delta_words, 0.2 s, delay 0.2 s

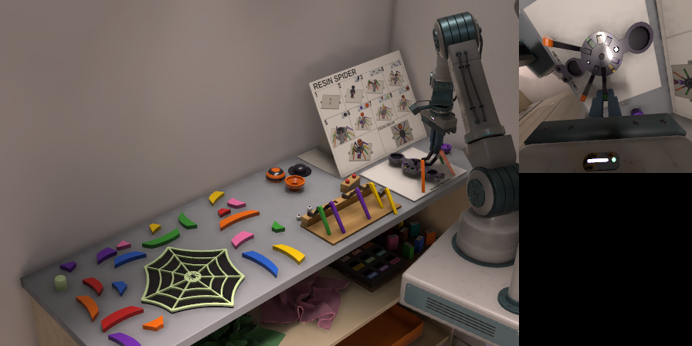R 531 1031 1951, 0 100 1, -40 -1 92, 8. Base. Camera 1108, 0 50 87, 100 0 0

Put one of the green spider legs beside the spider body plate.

R down 7 close 8
